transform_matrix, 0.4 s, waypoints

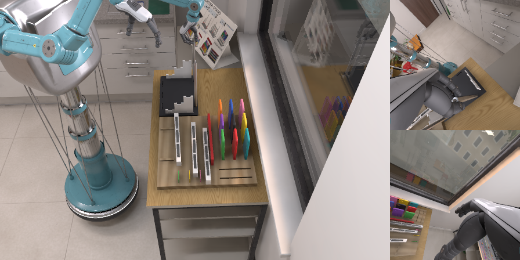R 539 -73 751, 0 0 -100, 100 0 0, 96, tips 15 -12 123, 21 106 124, 4 106 125. L 393 553 304, 33 22 -92, 76 50 40, 10, tips 15 -30 124, 22 -58 125, 4 -50 124. Base. Camera 1171 -928 1466, -31 59 -75, 89 46 0
right matrix: 0.000 1.000 0.000 0.539 1.000 0.000 0.002 -0.073 0.002 0.000 -1.000 0.751; gripper: 0.096; thumb: 0.015 -0.012 0.123; index: 0.021 0.106 0.124; middle: 0.004 0.106 0.125
left matrix: -0.551 0.765 0.334 0.393 0.834 0.505 0.221 0.553 0.000 0.401 -0.916 0.304; gripper: 0.010; thumb: 0.015 -0.030 0.124; index: 0.022 -0.058 0.125; middle: 0.004 -0.050 0.124
base: 0.000 0.000 0.000

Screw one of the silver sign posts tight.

right matrix: 0.000 1.000 0.001 0.539 1.000 0.000 0.002 -0.073 0.002 0.001 -1.000 0.751
left matrix: -0.993 0.108 0.046 0.395 0.117 0.907 0.404 0.553 0.002 0.407 -0.913 0.304; gripper: 0.024; thumb: 0.015 -0.025 0.124; index: 0.022 -0.065 0.125; middle: 0.004 -0.065 0.124
